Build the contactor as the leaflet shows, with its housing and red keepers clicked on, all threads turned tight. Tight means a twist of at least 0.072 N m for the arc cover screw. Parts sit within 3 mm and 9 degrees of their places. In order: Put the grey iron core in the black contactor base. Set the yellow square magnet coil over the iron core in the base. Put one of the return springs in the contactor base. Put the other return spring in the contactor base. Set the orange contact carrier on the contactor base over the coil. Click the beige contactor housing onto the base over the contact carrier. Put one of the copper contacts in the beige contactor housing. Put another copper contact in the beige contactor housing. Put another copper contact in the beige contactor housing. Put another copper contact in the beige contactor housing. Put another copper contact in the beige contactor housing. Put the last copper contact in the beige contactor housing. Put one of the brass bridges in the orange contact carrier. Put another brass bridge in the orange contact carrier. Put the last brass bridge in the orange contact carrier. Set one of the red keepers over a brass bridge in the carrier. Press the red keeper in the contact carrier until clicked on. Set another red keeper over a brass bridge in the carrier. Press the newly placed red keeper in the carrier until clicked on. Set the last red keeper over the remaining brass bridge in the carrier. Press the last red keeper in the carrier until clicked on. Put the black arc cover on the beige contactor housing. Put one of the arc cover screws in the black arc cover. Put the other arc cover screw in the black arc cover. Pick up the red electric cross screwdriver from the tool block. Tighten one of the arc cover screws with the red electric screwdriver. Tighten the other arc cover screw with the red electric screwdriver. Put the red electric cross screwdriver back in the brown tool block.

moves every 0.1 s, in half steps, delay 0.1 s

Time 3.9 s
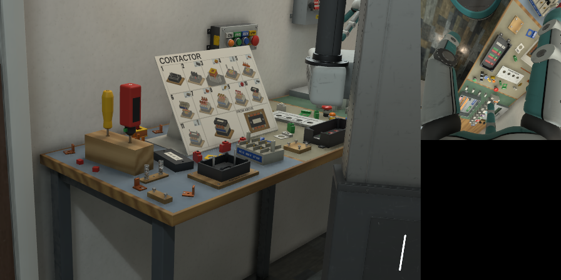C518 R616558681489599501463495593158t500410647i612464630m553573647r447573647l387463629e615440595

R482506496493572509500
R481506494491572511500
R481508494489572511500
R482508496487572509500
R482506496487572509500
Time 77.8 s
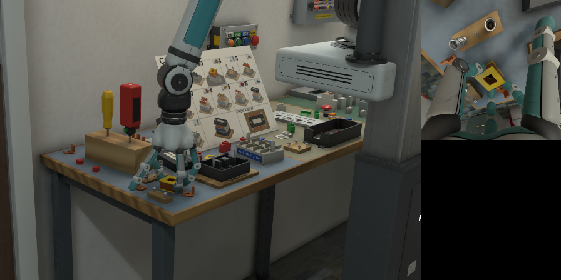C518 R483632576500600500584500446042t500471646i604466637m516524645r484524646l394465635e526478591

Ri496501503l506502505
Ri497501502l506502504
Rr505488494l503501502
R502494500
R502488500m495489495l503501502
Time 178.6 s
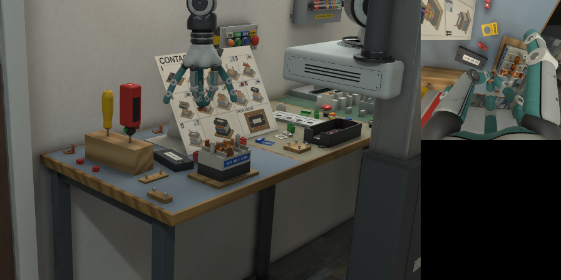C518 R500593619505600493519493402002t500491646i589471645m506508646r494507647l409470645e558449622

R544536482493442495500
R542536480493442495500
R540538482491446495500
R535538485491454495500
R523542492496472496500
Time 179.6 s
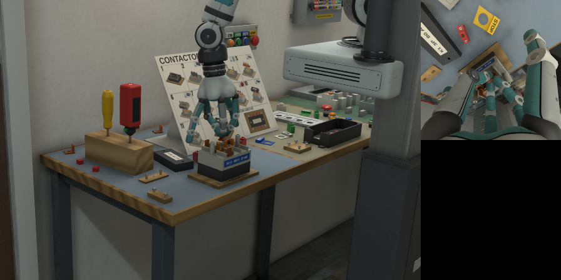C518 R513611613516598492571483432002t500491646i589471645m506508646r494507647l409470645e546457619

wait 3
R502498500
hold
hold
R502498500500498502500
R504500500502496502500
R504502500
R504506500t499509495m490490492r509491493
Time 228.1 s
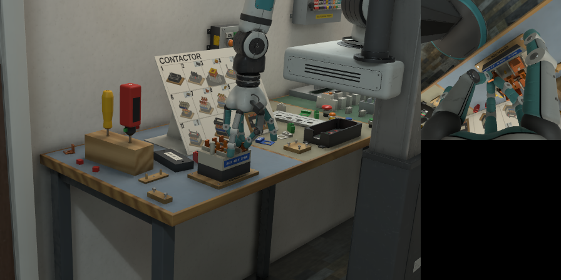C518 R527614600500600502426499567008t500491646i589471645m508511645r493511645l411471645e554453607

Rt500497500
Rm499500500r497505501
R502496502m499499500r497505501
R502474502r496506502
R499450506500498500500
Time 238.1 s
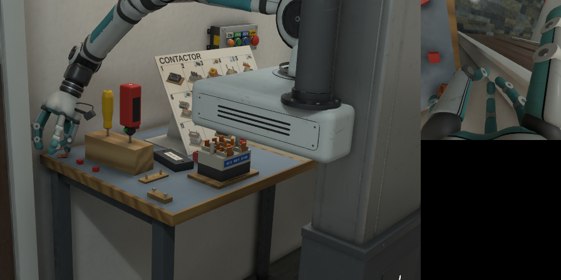C518 R399623606464586463407464507018t500483647i613463629m509514647r490514646l386463628e484513572

R502474498
R504486498
R502494498
R502496500
hold
hold
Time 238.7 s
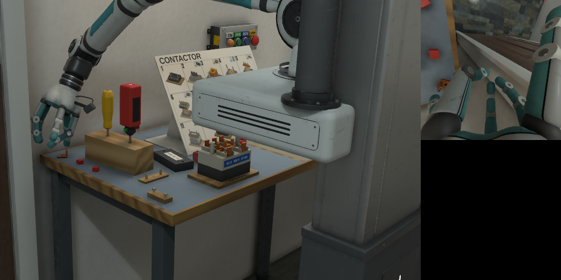C518 R399619606464586463407464507018t500483647i613463629m509514647r490514646l387464629e485510572

hold
R508480503504498498500t500501499m499498499
R513466509510496495500t500506497i498501502m497495497r503496498l502500502
R520470516519494488500t500501499i500501500m499498499r501499499l500499500
R528488521525490484500t500505497i498501501m497496497r503495497l503501502
R530494523528488479500t500509495i496501504m495493495r505492495l504502504
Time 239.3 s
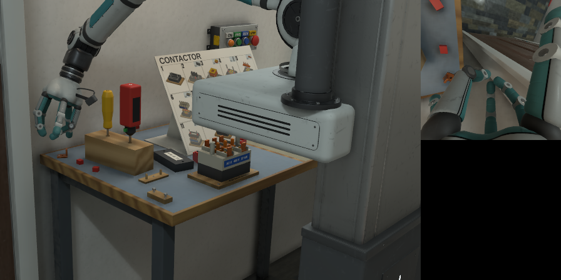C518 R401615608469590469405468502011t500487645i612464630m508511645r492512645l388463630e485504570

R531496525528488479500t500514492i494502505m493490493r507490493l506502505
R531494525528488479500i494502505m493491494r507492494l506502505
R533498525526488477500t500504498i494502505m495496497r505496497l506502505
R529496525526486477500t500490506i506498494m503507504r497507504l494498494
R528496523524488478500t500490506m503507504
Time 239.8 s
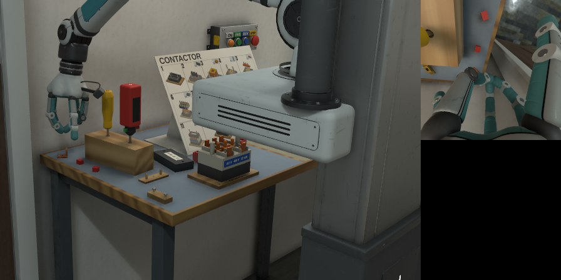C518 R409614616490599490402488485000t500494641i605466636m506505642r493506642l395466636e484499566

R524496520520490482500
R517498514515492487500i503499498l496499497
R511498507i502499499r500501501
R506498501502500498500
hold
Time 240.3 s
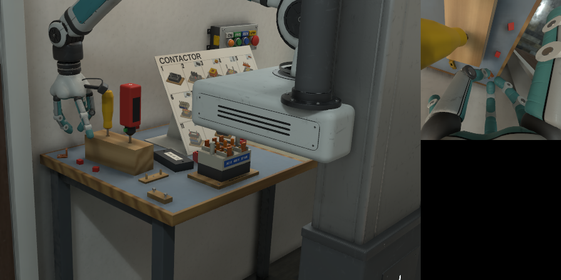C518 R414614621504600505403505476014t500485647i613463629m509512646r491512646l386463628e482499564

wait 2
Rt500499500m501501500
Ri487504510l513504510
Ri485505512l514504511
Ri478508515l523507515
Ri476508513l524508513
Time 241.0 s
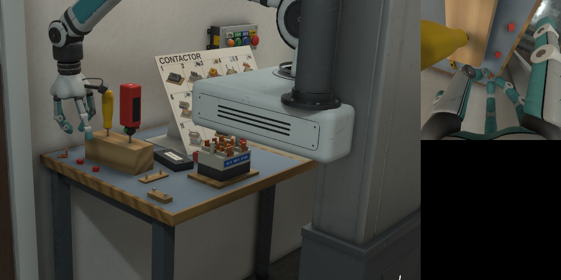C518 R415614621504600505403505476016t500484647i601467638m509513646r491513647l398467638e482499564

Ri476508511l524508511
Ri475508508l525508508
Ri474508506l526508506
Ri474508503l526508503
Ri474508501l526509501
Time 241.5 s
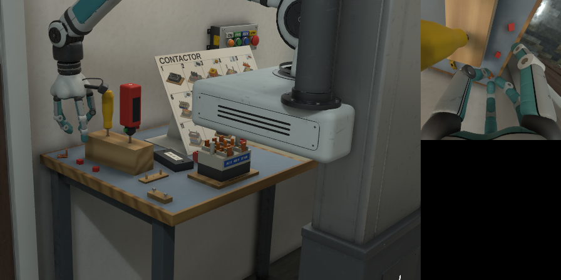C518 R415614621504600505403505477016t500484647i563479654m510513646r491513647l437479654e482499564

Ri474508498l526509498
Ri476508496l524508496
Ri482506495l518506495
Ri487505495l513504495
Ri492503496l508502496
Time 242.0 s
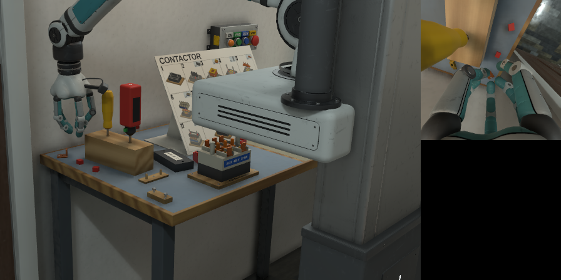C518 R415614621504600505403505477016t500484647i528491650m510513646r491513647l473491650e482499564

hold
Rl502501499
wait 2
R489484513
R474478527
R469512531
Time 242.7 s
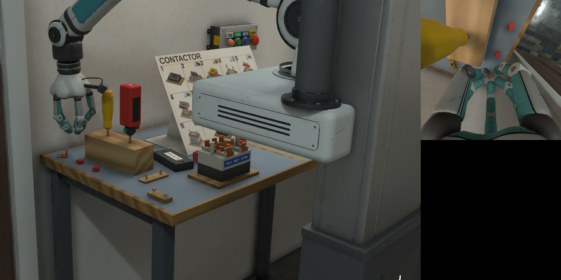C518 R414613622504600505403505477016t500483647i522493647m510513646r491513647l479493647e482500564

R475554529
R482564520
R489548513
R496524504
hold
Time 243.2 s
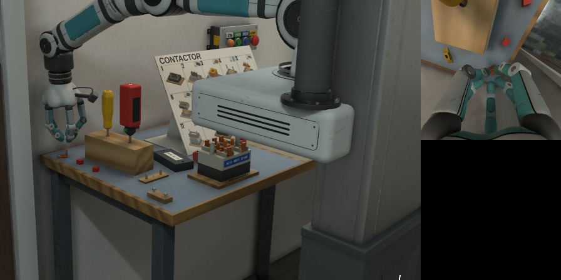C518 R407623628505600505403506476016t500483647i522493647m510513646r491513647l479493647e479522567

hold
hold
hold
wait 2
R504516500500498500500
R504534502
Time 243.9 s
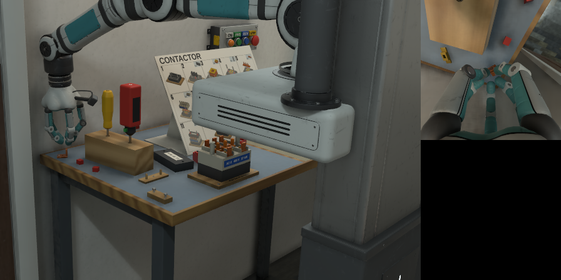C518 R406624628504600506403505476016t500483647i522493647m510513646r491513647l479493647e479523567

R504538500500498500500
R504528500
R504514498
hold
hold
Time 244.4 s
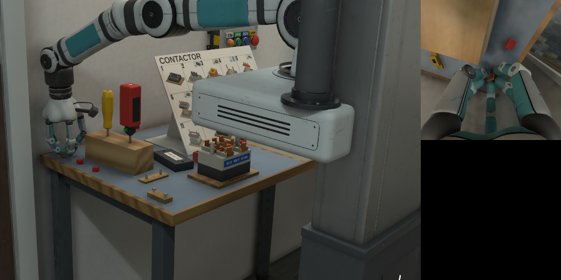C518 R407632628504600506403506475016t500483647i522493647m510513646r491513647l479493647e479531567

R504498500
hold
Rt500506500m498497500r502497500
Rt500507499m496495498r504494497
Rt500508497m496495497r504494496
Rt500510496m496494497r505494496
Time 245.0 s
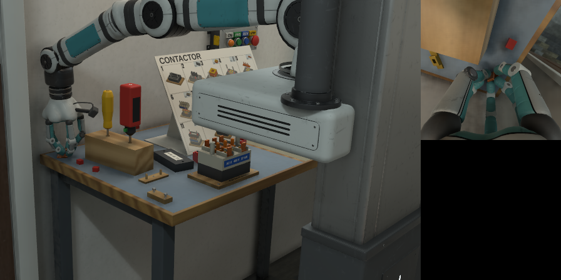C518 R407632628504600506403505475007t500489646i522493647m507510645r493509645l479493647e479532567

Rt500509496m496495497r504495496
Rt500508497m495495497r505495496
Rm495494496r505494496
hold
hold
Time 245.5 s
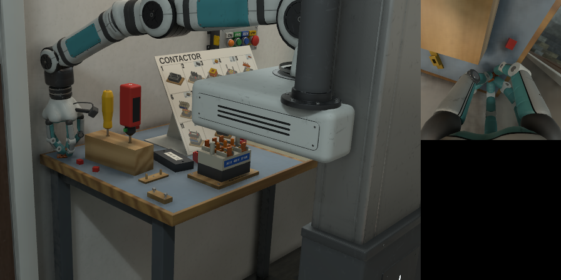C518 R407632628504600506403505475004t500492646i522493647m507509645r494509645l479493647e479532567

hold
hold
hold
R504496500
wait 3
R504490498
R504484498
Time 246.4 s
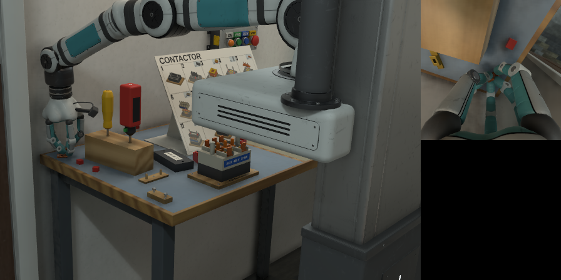C518 R407632628504600506403506475004t500492646i522493647m507509645r494509645l479493647e479531567

R504476498
R506470497
R510460495
R515456489
R524458480
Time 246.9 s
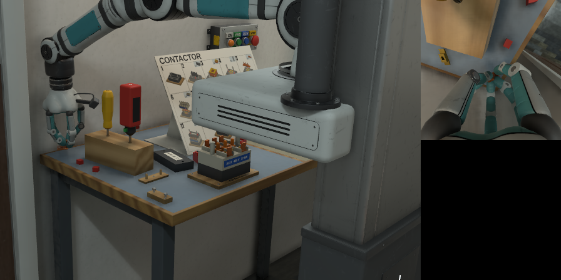C518 R408625628504600506403505475004t500492646i522493647m507509645r494509645l479493647e479522567

R530464473
R533472471
R532480473
R520488482
R509494493
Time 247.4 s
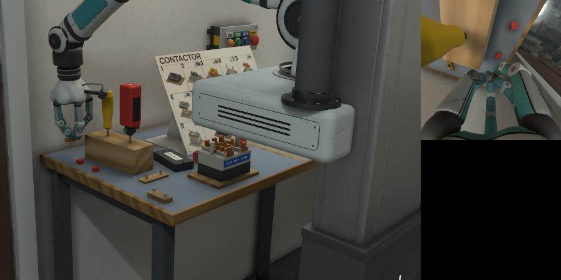C518 R415617621504600506403505475004t500492646i522493647m507509645r494509645l479493647e482501564

hold
hold
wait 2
R502498502
hold
hold
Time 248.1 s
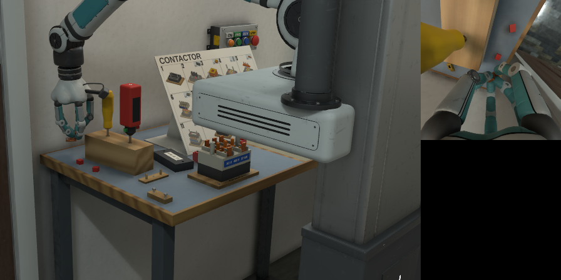C518 R415617621504600506403505475004t500492646i522493647m507509645r494509645l479493647e482501564

R502498500
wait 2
R502464500t500503498i560480501m499499499r500499499l439480501
R502426500t500508495i585472487m496496497r503496497l415472487
R504394500t500512493i566478487m494492495r506492495l434478487
R510382499i526492490m494491494l474491490
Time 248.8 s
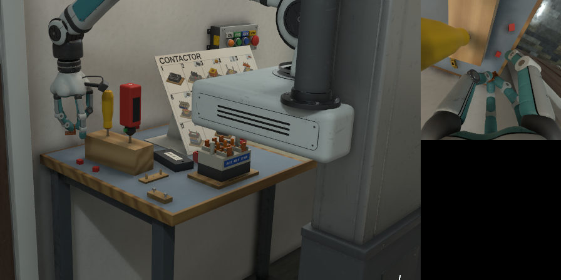C518 R415610621504600506403505475005t500492646i570477652m507510645r493509645l430477652e483496564

R522378496500504500500i501500500l499500500
R541384490500510500500i494502503l506502503
R567400485500516500500
R590420479500522500500i496501502l504501502
R608446475498528500500
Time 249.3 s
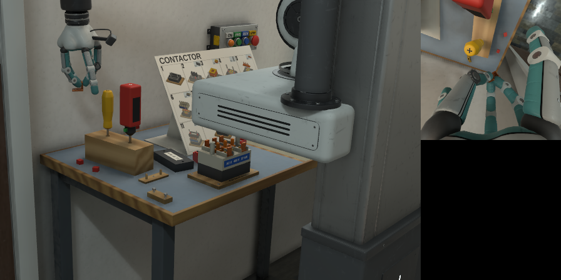C518 R423580619504600506402505482004t500493646i592470643m507509645r494509645l408470643e493473558

R618464473498530500500i498501501l502501501
R622476472500530500500
R622482472500530502500
R622494470500530502500
R622506470500530500500
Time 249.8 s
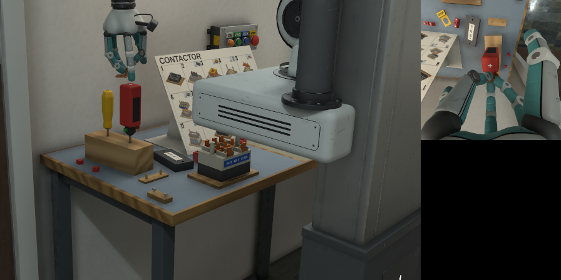C518 R454571612503600505400503509004t500493646i590471645m507509645r494509645l410471645e513453548

R620522472498530500500
R616534475498530500500
R612548475500528500500
R608556473500526500500
R606560474500526500500
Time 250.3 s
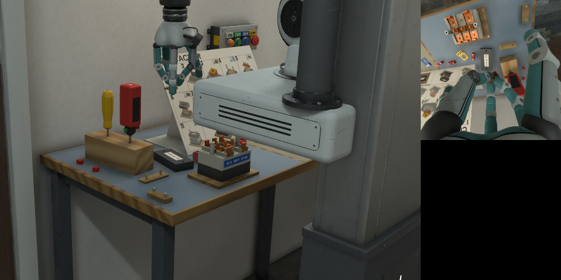C518 R485578604503600504407502536004t500493646i589471645m507509645r494509645l410471645e527445543

R606560474500526500500
R606562474500526500500
R602564476500526500500
R586568480500522500500
R567570483502516500500
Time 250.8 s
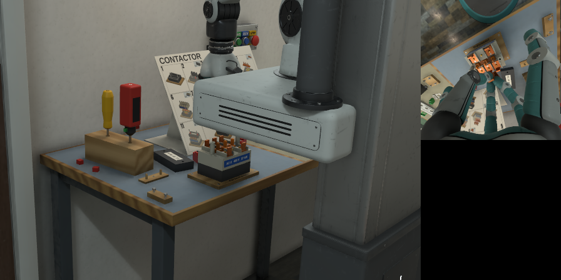C518 R513595598503600503418501558004t500493646i589471645m507509645r494509645l410471645e533446548

R537564490502508498500
R514550495500504498500
R500528500t500510493r506492493l501500500
hold
R502498498
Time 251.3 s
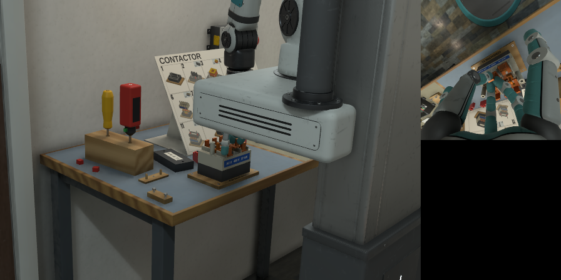C518 R522610595504600502423501564003t500493646i589471645m507509645r494509645l411471645e532452560

hold
hold
hold
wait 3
R500498500500502498500
R500500500502504496500
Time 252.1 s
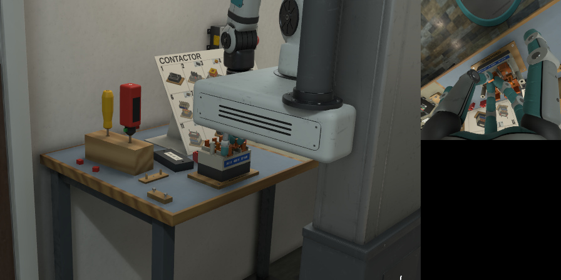C518 R522610595504600503423502564003t500493645i589471645m507509645r494509644l412471645e532452560

R500504498
R500508498
R500514498
R502518500
R502512500
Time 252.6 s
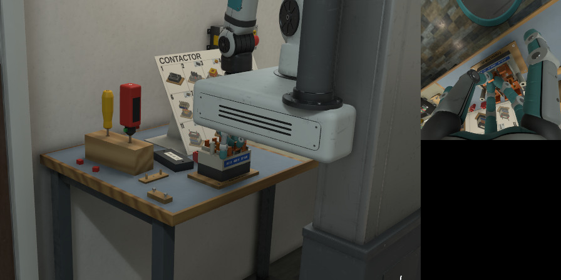C518 R522613595506600503424502565003t500493645i589471645m507509645r494509644l412471645e530454562

hold
hold
Rt500510495m493492494r506492495
R502498498
hold
hold
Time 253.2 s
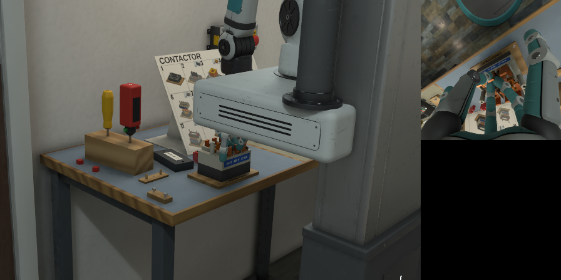C518 R522614595506600503424502565003t500493646i589471645m506509645r494509645l412471645e530455563

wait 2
Rt500505497m497496497r503496497
R502498498t500500499m500499500r500499500
Rt500499500m500501500r500501500
Rm500501500r500501500
Rt500500499r499501500
Rt500499500i502499499m501501500r499501500l498499499
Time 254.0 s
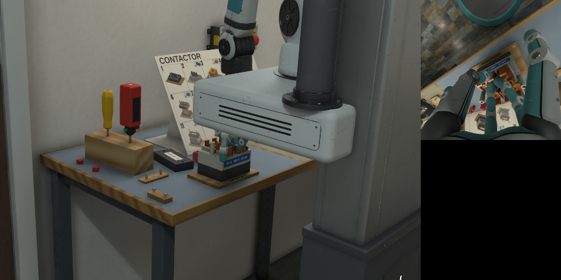C518 R522614595506600503424502565007t500491647i589471645m507511646r493510646l412471645e530455563

Rt500494500i504499498m503504500r497504500l496499498
Rt500489500i512496493m505507500r495507500l486496493
Rt500487500i513496492m507510501r493510501l486495492
Rt500490500i513496492m507509501l484495489
Ri510497493m507508502r497504501l489496491
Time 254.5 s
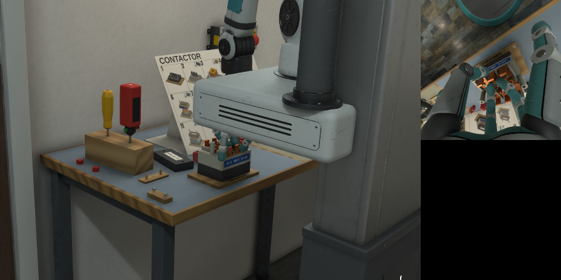C518 R522614595506600503424502565027t500478646i601467638m512517645r487518646l398467638e530455563

Ri508497493m506507501l492497493
Ri506498495m505507502
Rm505506502l497499498
hold
hold
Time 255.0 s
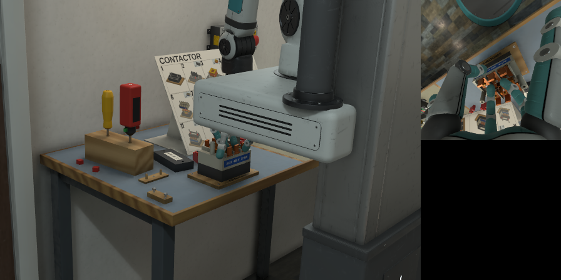C518 R522614595506600503424502565036t500475646i613464629m516522645r485521647l387463629e530455563

R500482500
R500454500m503505503
R491426507502508498500m499500501
R474408519505520493500m497496499
R457408532511532489500m496495499
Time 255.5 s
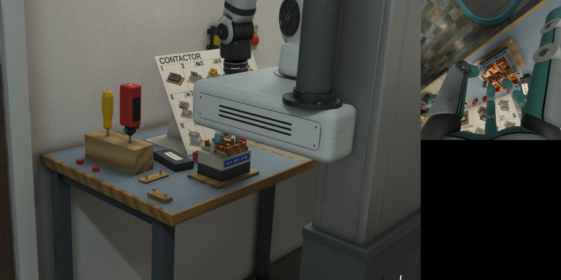C518 R520602596507600504427502569039t500475646i613464629m519525648r485521647l387463629e532449555

R442422546517542486500m497496499
R433432555521550488500
R429434557523554488500
R427430559525554490500m499499500
R427430559529554491500
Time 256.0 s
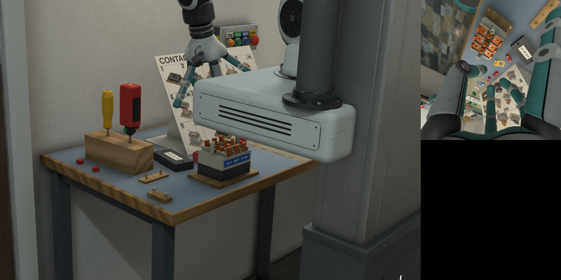C518 R503582610523596515462494592035t500475646i613464629m515521647r485520647l387463629e529445544

R427430559531552491500
R425434559531550493500
R424452564530542495500
R424494568520528498500
R424532570510514499500
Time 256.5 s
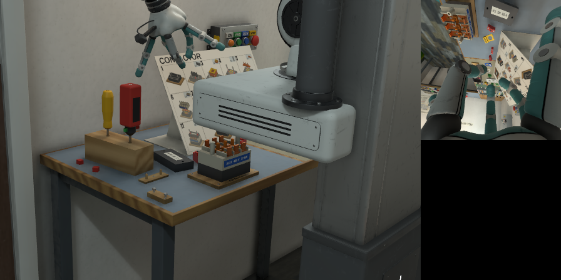C518 R483566627538588527503470595034t500475646i613464629m515520647r485520647l387463629e517451548

R427552571
R428560569
R430562567
R430562567
R430562565
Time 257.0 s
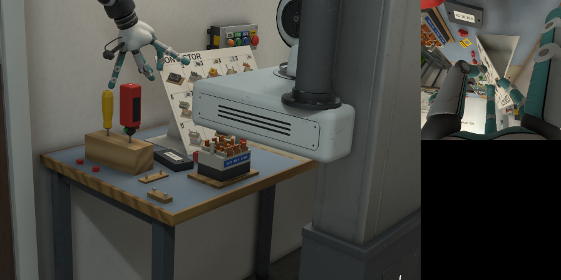C518 R460582648540587527507468594034t500475646i613464629m515520647r485520647l387463629e497478567

R433566555
R440582526
R447596497
R452602477
R459596470
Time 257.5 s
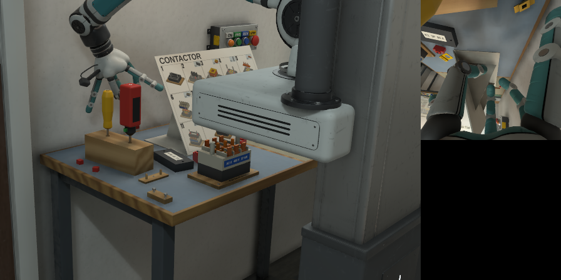C518 R445602653540587527507468594034t500475646i613464629m515520647r485520647l387463629e488502572

R469578473
R480554482
R491526491
hold
hold
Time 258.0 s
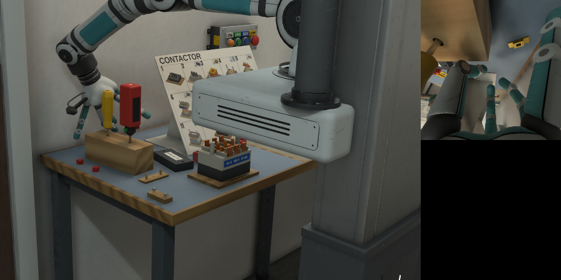C518 R438618648540587527507467594034t500475646i613464629m515520647r485520647l387463629e483518571

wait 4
R504498502
hold
hold
hold
R517504510
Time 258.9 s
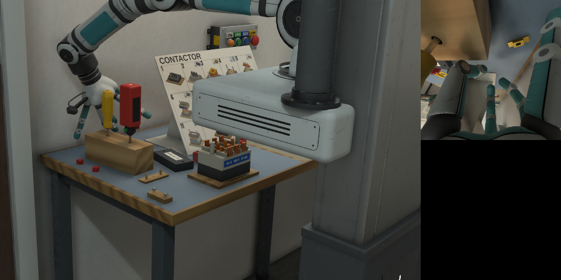C518 R438618649540588527507467594034t500475646i613464629m515520647r485520647l387463629e483518571

R532510521
R539512524
R532510519
R519506512
hold
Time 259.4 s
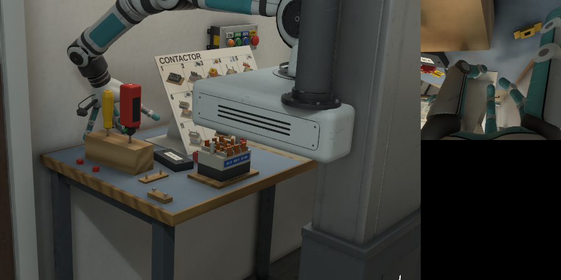C518 R445620653540588527507467594034t500475646i613464629m515520647r485520647l387463629e485517574

hold
hold
hold
R502506500
R502516500
R504520498
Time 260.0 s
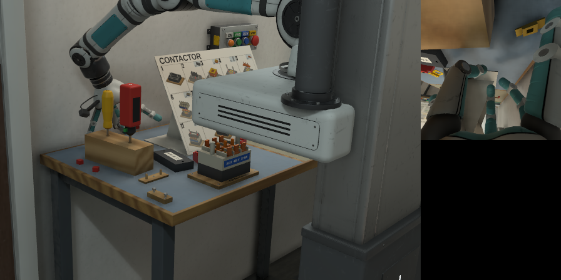C518 R445621654540588528507467594034t500475646i613464629m515520647r485520647l387463629e486518574

R506516499
R514510501
R522502504
R529496505
R531498505
